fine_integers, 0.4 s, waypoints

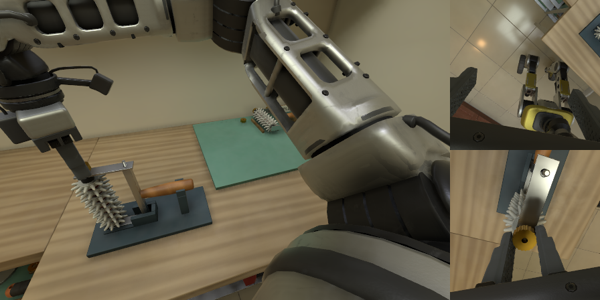R 453 -51 1055, 0 0 -100, -100 0 0, 26. L 366 233 1301, 0 0 -100, 0 -100 0, 110. Base. Head -46 37. Camera 101 -62 1270, 56 -57 -60, -72 -70 0
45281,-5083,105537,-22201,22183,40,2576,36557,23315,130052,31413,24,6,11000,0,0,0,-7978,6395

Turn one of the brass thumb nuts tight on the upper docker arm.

45290,-5108,105549,-22140,22260,40,3968,36532,23331,130062,31413,25,8,11000,-69,-7,3,-7973,6393
